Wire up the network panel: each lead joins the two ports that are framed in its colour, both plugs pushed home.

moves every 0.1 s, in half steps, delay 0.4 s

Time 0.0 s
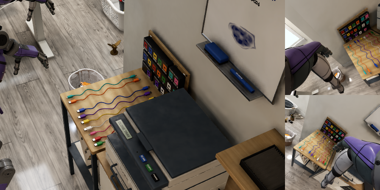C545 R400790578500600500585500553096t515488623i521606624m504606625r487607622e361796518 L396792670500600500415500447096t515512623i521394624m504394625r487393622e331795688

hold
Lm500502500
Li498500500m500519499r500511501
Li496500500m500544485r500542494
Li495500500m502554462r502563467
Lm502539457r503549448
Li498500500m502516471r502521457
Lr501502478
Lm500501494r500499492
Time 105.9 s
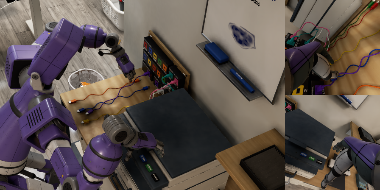C545 R513801481500600500593500538096t515488623i521606624m504606625r487607622e459816452 L497887667517598511445500584015t515474624i515432626m506456574r490460566e406831688

L417536442462492548500e486522499
L424538447467494540500
L437540454474494532500
L455544467484496520500
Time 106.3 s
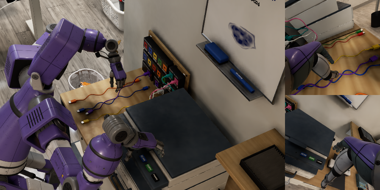C545 R513801481500600500593500538096t515488623i521606624m504606625r487607622e460816453 L477894653475595481439500579015t515474624i515432626m506456574r490460566e405834687

L474544480492498511500
L488530490
hold
hold
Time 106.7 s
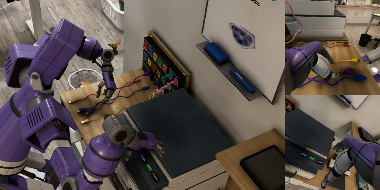C545 R513801481500600500593500538096t515488623i521606624m504606625r487607622e459816452 L463900642454580462436500577015t515474624i515432626m506456574r490460566e403838687

hold
hold
L486508487
L471514475
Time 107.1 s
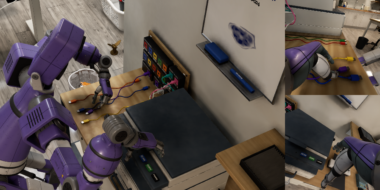C545 R513801481500600500593500538096t515488623i521606624m504606625r487607622e459816452 L459906639451577459435500576015t515474624i515432626m506456574r490460566e403842686

L469520476
L477520483
L487522489
L492522493
L496516497e504504498
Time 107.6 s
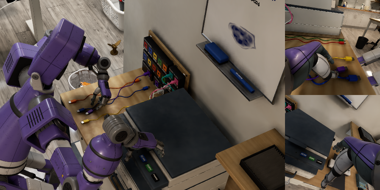C545 R513801481500600500593500538096t515488623i521606624m504606625r487607622e459816452 L456908636451577459435500576015t515474624i515432626m506456574r490460566e400842686

Le504496500
L499504498t499500500
Lt499498500i500504500
Lt499496500i500506500
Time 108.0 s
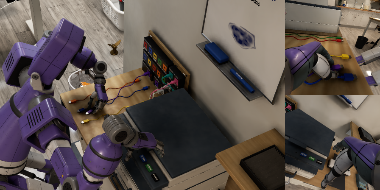C545 R513801481500600500593500538096t515488623i521606624m504606625r487607622e459816452 L453912634451577459435500576015t516474624i515432626m506456574r490460566e399843686

Lt499495500i500506500
Lt499496500i500507500
Lt499496500i500507499
Lt500496500i501508499
